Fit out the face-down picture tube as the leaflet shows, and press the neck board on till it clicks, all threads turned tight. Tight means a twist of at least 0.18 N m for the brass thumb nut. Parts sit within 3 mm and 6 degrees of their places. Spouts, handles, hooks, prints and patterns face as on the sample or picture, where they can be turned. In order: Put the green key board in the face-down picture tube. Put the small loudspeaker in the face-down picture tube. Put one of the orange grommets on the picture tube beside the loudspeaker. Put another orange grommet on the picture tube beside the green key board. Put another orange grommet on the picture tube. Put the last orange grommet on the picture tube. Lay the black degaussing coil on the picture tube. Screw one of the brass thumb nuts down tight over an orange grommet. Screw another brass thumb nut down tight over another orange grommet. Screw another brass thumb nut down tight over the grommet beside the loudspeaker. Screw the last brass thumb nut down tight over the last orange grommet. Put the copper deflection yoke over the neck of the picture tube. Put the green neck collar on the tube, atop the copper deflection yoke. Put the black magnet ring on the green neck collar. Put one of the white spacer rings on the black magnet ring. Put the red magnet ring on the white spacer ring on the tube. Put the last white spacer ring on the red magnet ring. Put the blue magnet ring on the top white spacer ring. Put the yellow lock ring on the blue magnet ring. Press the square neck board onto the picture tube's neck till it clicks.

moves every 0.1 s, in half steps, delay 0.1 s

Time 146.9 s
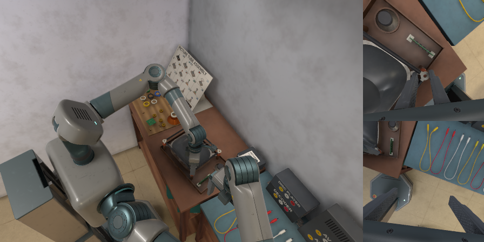C549 R539693318500600500563500422128e545665244 L517762389499599486492486401028e468666462

hold
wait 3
L496498502
L495498504
hold
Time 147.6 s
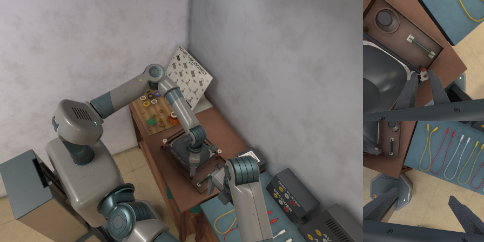C549 R539693318500600500563500423128e545665244 L517762390499599486491486401028e468666462

hold
hold
hold
L497500500503498500500e504498495
L497504500e505498494
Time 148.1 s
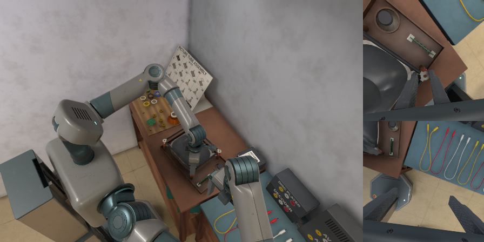C549 R539693318500600500563500423128e545665244 L517762390499599486491486401028e468666462

L497508500e505500494
L497510500e504502495
L497510500e505510496
L497508500e504508498
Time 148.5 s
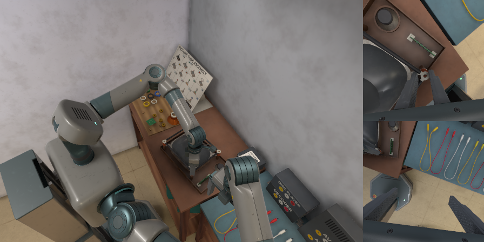C549 R539693318500600500563500422128e545665244 L517764390499599486492486401028e469666461

L497508500e504508498
L497510500e504504495
L497510500e505510496
L497510500e504510498
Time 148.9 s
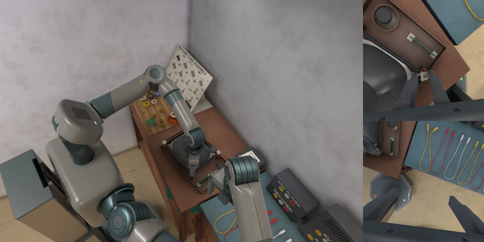C549 R539693318500600500563500423128e545665244 L517766390499599486492486401028e469667461

L497508500e503510500
L499508502e505504494
L499504502e504502495
Le504500495
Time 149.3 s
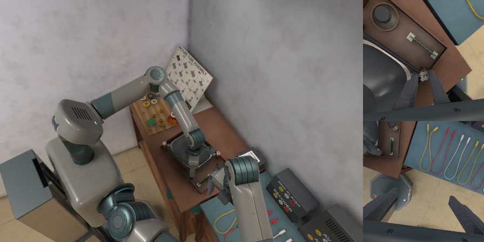C549 R539693318500600500563500423128e545665244 L517768390499599486492486401028e469669461

hold
hold
L497500500500500500510
L497500500500500500508
hold
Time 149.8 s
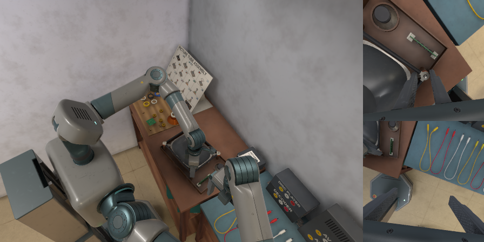C549 R539693318500600500563500423128e545665244 L517768390499599486492486401038e469669461

L497498500
hold
hold
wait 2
L497482500
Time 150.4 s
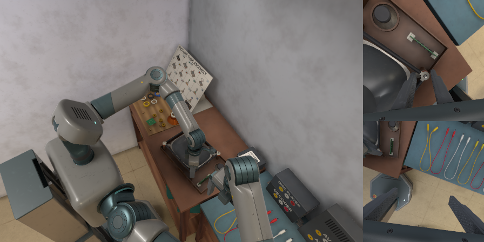C549 R539693318500600500563500423128e545665244 L517768390499599486492486401036e469669461

L494466501
L483452500e489466504
L466446502e482458511
L434450511500502500500e466456529
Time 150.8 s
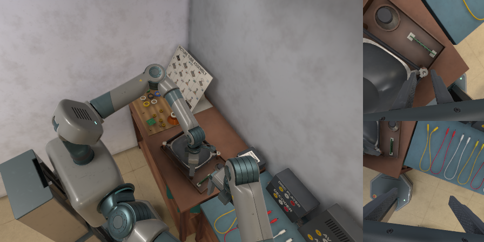C549 R539693318500600500563500423128e545665244 L516763390499599486492486401036e468666462

L406458525503504500500e452454541
L389470545503506500500e437458555
L387478561504508501500
L396484579504508501500
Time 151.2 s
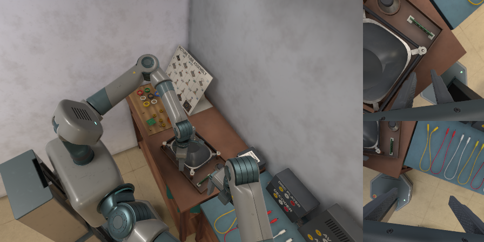C549 R539693318500600500563500423128e546665244 L498756396500599488489488401036e457656471

L405490591504510501500
L417494605506510499500
L426498612506510499500e397498571
L437500618506508499500e396500562
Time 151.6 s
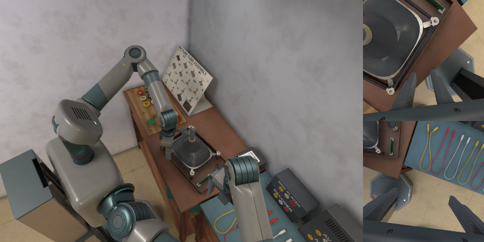C549 R539693318500600500563500422128e545665244 L485755411500600490484490402036e444654481

L447502621506508502500e393500560
L455506624506508502500e396510552
L464510625507510500500e400518547
L471514628506510499500e406520539
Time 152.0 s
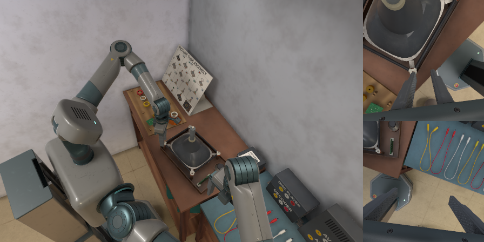C549 R539693318500600500563500422128e545665244 L475756435499600494478494403036e420655495

L476518629506510499500e413522533
L483522630506508499500e422524527
L489526629507508498500e434526521
L495534626507508498500
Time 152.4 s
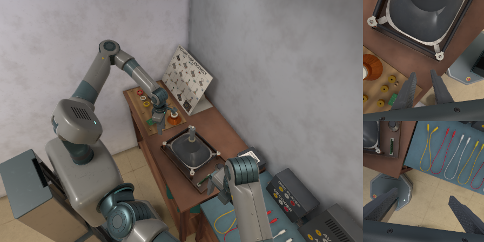C549 R539693318500600500563500423128e545665244 L472759458500600496473496404036e405659500

L499544622506508499500
L501556606506506499500
L501562588506504499500
L503558557
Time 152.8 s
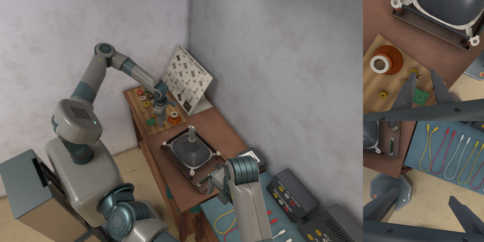C549 R539693318500600500563500422128e545665244 L473769477500600499469499405036e399666503

L502546531
L502528511
hold
hold
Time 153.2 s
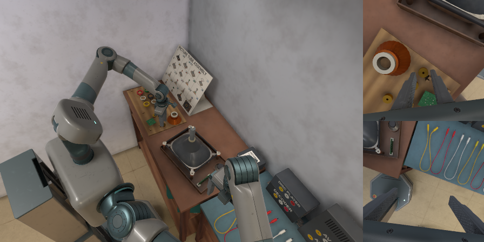C549 R539693318500600500563500423128e545665244 L473775481500600500469500405036e400670503

hold
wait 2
L498508499
L498518499e514506498
L497524500
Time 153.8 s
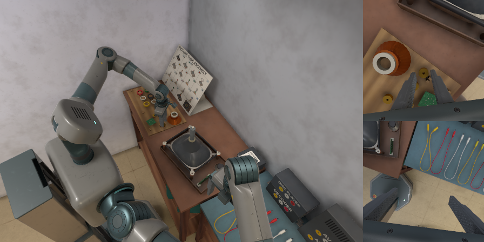C549 R539693318500600500563500423128e545665244 L473775481500600500469500405036e400670503

L497524500
hold
hold
L498500499
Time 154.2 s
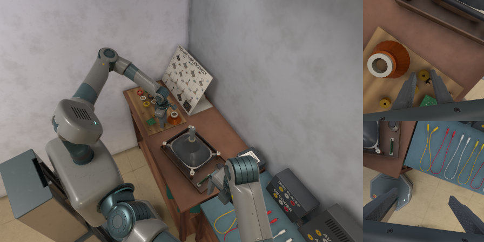C549 R539693318500600500563500422128e545665244 L473779481500600500469500405036e401672503

L498500499500502500483
hold
L497500500500500500500
hold
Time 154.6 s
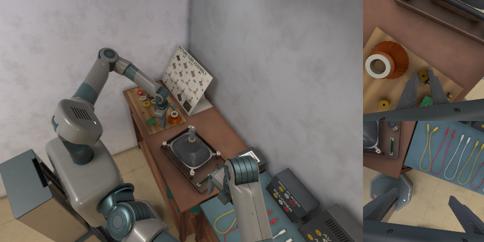C549 R539693318500600500563500423128e545665244 L473780481500600500468500405025e401672503

hold
L498500499500500500490
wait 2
L497486500
L498472499
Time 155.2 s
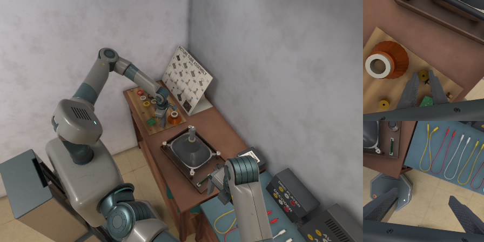C549 R539693318500600500563500423128e545665244 L473780481500600500468500405025e401672503

L502448491500498500500
L502430477500494500500
L510420450500484500500e512454491
L515420426500474500500e528448486
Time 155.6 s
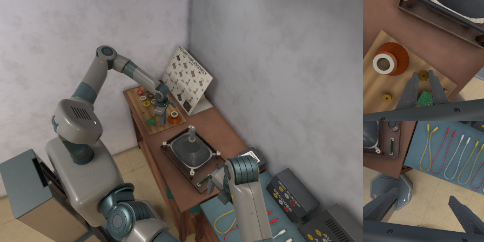C549 R539693318500600500563500423128e545665244 L474771479500600500471500404025e400669503

L521428411500466500500e547448480
L525438406500460500500e557454477
L527450403499456502500e566462475
L530458403497456500500e572464471
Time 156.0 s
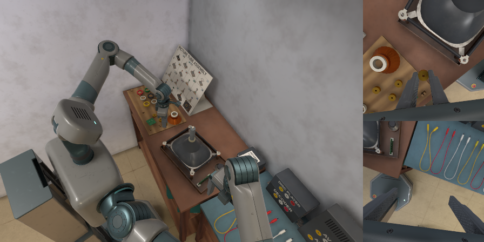C549 R539693318500600500563500422128e545665244 L478759464500600501491501400025e406660500

L533464402498456499500
L536466402498456499500
L537470400500454500500
L540474400500454500500
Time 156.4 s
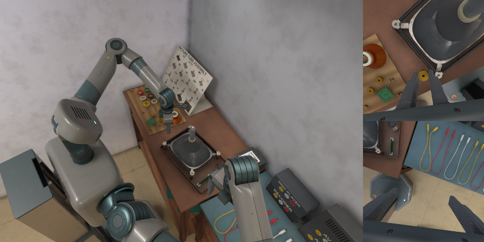C549 R539693318500600500563500423128e545665244 L484752447500600500518500402025e419653494

L541480401498454499500e588474446
L543484400498456499500e586476442
L545488404498456499500e587480437
L546490402498456499500e587484433
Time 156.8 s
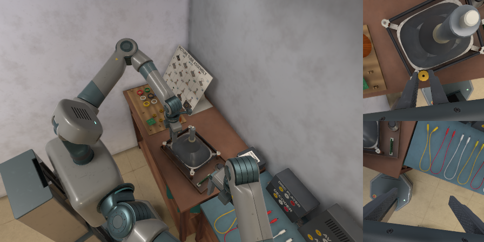C549 R539693318500600500563500423128e545665244 L492749429500600501544501410025e435648485

L550494403498456499500e585488429
L550500403498456499500
L552506407500456500500
L554510408500454500500
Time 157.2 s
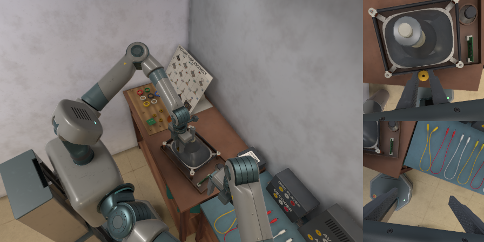C549 R539693318500600500563500423128e545665244 L501749412499600500567501425025e450645473

L558518406498456499500
L561524408500460497500e577516413
L557534417500470497500e570524420
L547540433500482497500e559530431
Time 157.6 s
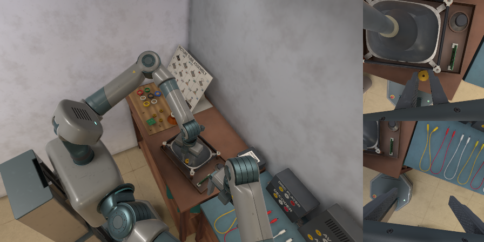C549 R539693318500600500563500423128e546665244 L513753394499600501585501447025e467647454

L528542459
L513534482498496499500
L502520497
hold
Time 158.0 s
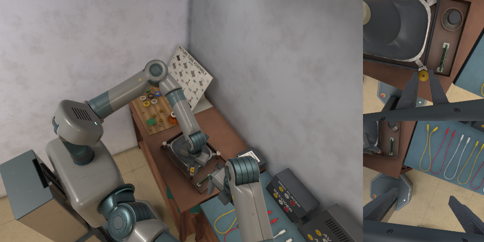C549 R539693318500600500563500423128e546665244 L517759389500600500587500450025e472651449

hold
hold
L497502500
L497508500
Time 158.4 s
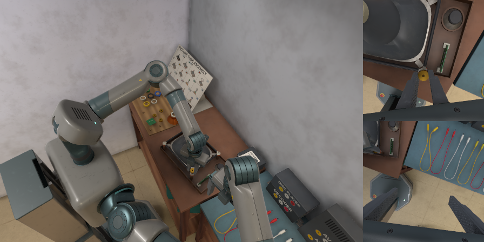C549 R539693318500600500563500423128e546665244 L517760389500600500587500450025e472652449

L497512500
L497514500
L497512500
L497512500
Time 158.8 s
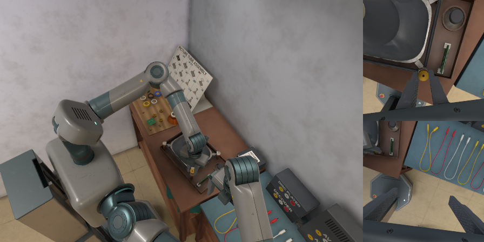C549 R539693318500600500563500422128e546665244 L517763389499600500587500450025e473654449

hold
hold
L497500500
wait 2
L497500500501534498500
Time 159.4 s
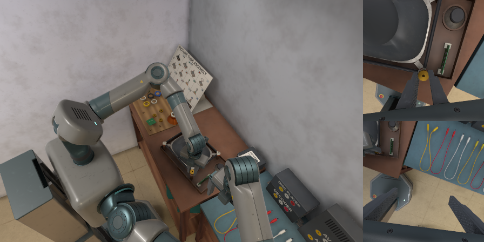C549 R539693318500600500563500423128e546665244 L517764389500600500587500450025e473655449

L497500500501568498500e502518507
L497500500500604500500
L497500500500622500500e500526513
L497500500500634500500
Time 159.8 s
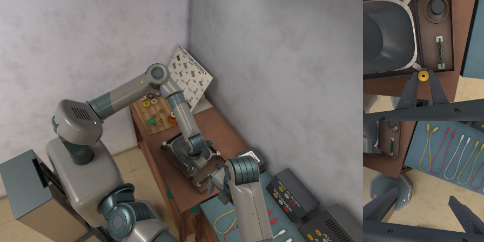C549 R539693318500600500563500423128e546665244 L517764389500600500559500419025e473657450

L497500500500638500500e500528513
L497500500500640500500
L497500500500640500500e500524510
L497500500498638499500
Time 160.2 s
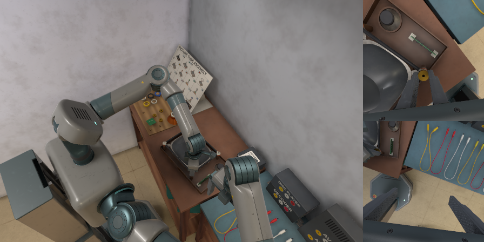C549 R539693318500600500563500423128e546665244 L517764389500600500470500405025e473662454

L497500500500638500500
L497500500500638500500e500524510
L497500500500638500500
L497500500500638500500e501520506
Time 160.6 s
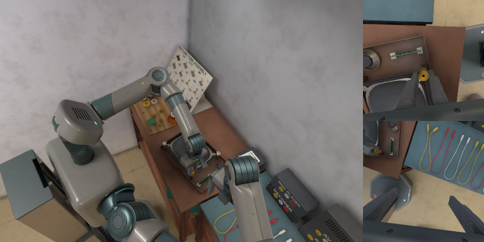C549 R539693318500600500563500423128e546665244 L517764389500600500414500449025e473665455

L498500499500638500500
L498500499500638500500e501522506
L498500499499638502500e502516501
L498500499499638502500
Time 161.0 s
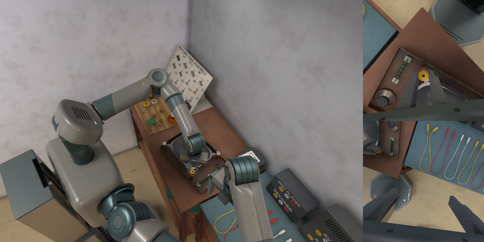C549 R539693318500600500563500423128e545665244 L517764389500600500404500529025e473668456

L498500499500638500500
L498500499500638500500e501522506
L497500498500638500500
L497500498500638500500e502514501
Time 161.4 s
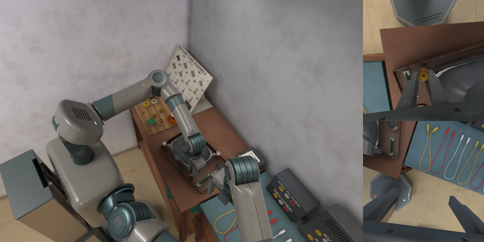C549 R539693318500600500563500423128e546665244 L517764389500600500457500590025e472671457

L496500499500636500500
L496500499500624500500e502508497
L496500499500606500500
L496500499500570500500
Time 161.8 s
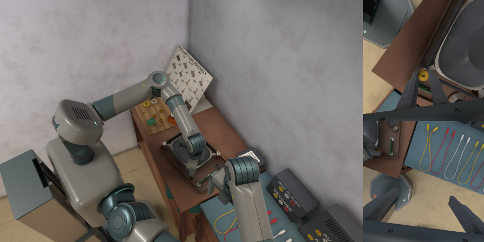C549 R539693318500600500563500422128e545665244 L517764389500600500534500594025e472673458

hold
hold
hold
hold
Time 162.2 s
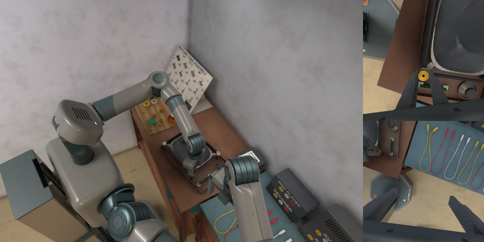C549 R539693318500600500563500422128e546665244 L517764389500600500554500584025e472674458

L497500500500462500510
L497500500500424500509
L497500500500388500500e502494497
L497498500500372500500
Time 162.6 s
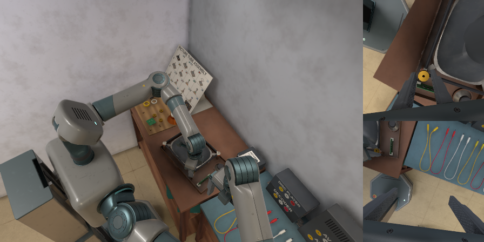C549 R539693318500600500563500423128e546665244 L517764389500600500530500595034e472674458

L497498500500366500500e503486492
L497498500500364500500
L497498500500362500500e502488494
L497496500500362500500
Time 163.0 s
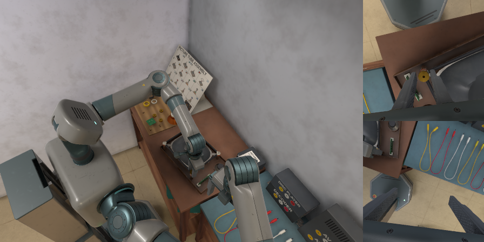C549 R539693318500600500563500423128e545665244 L517764389500600500452500588034e473672457

L497496500500362500500e502486494
L497498500500362500500
L497498500500362500500e503482490
L497498500500362500500
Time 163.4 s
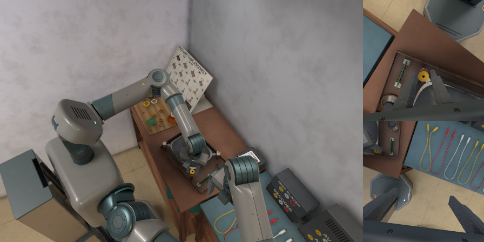C549 R539693318500600500563500423128e545665244 L517764389500600500403500523034e473669456

L497498500500362500500
L497498500500362500500e503482490
L497498500500362500500
L497496500500362500500
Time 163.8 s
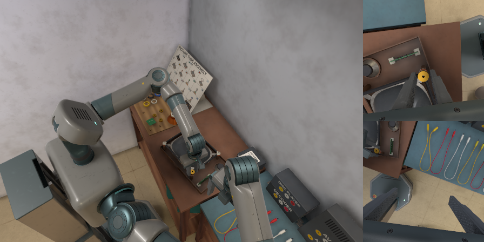C549 R539693318500600500563500423128e546665244 L517764389500600500418500443034e473666455

L499498502500362500500e503482490
L497498500500362500500
L497498500500362500500e504478485
L497498500500362500500
